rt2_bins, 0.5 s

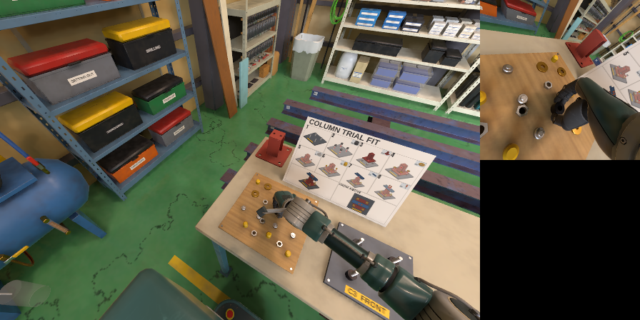R 485 89 883, 0 0 -100, 85 53 0, 23, tips 15 27 125, 24 64 126, 7 65 125, -10 40 66, -21 39 60. Base. Head 32 48. Camera 121 39 1560, 57 35 -75, 52 -85 0

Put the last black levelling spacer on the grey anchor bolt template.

0 127 128 128 128 128 128 237 128 134 126 127 124 127 128 129 127 128 128 126 129 128 126 128 128 128 128 128
